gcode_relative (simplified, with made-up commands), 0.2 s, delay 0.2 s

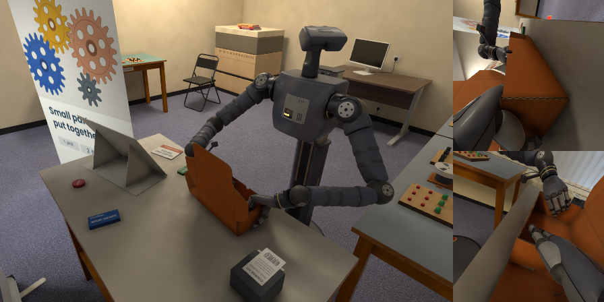R 475 -92 809, -32 6 -95, 9 100 3, 19, tips 56 104 74, 26 142 99, 3 133 117, -15 129 112, -40 123 85. L 536 134 829, 68 -14 -72, 4 99 -16, 14, tips 15 -11 123, 20 -42 122, 5 -38 109, -10 -38 111, -27 -47 109. Base. Camera 1129 636 1559, -60 -64 -49, -74 67 3

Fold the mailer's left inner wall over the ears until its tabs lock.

T1 G91 G1 X0.0 Y0.0 Z0.0 A0.0 B0.0 C0.0 S19.0
T2 G91 G1 X0.3 Y0.6 Z-0.3 A0.0 B0.0 C0.0 S9.5
T2 M100 (thumb) 0.3 -7.1 -1.2
